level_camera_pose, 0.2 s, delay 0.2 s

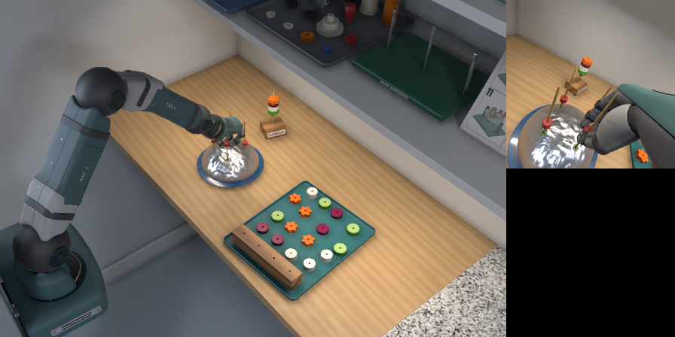R -86 1184 1324, -13 96 25, 84 -3 55, 7, tips 15 37 124, 22 57 125, 3 60 125. Camera 1316, 0 70 72, 100 1 0
R479796581487596525584497555007t500500500i500500500m500500500

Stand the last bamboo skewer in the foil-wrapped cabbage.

R479804581487596525584497555000t501508497i499495498m500496498
